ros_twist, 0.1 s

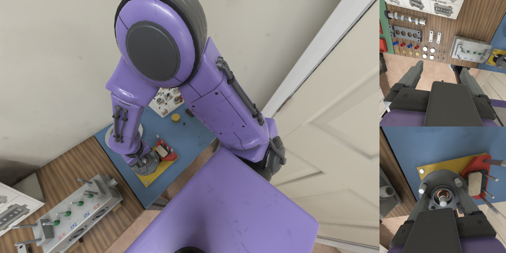R 379 -44 93, 0 0 -100, -1 -100 0, 74. L 420 430 378, 0 0 -100, 0 -100 0, 94. Base. Head -46 56. Camera 100 -51 659, 39 -40 -83, -72 -70 0

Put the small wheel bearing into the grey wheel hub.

right_twist: {linear: {x: 0.000, y: 0.000, z: 0.000}, angular: {x: 0.00, y: 0.00, z: 0.00}}
right_gripper: {position: 0.070}
left_twist: {linear: {x: 0.000, y: 0.000, z: 0.000}, angular: {x: 0.00, y: 0.00, z: 0.00}}
left_gripper: {position: 0.094}
cmd_vel: {linear: {x: 0.000, y: 0.000}, angular: {z: 0.00}}
head: {pan: 0.00, tilt: 0.00}
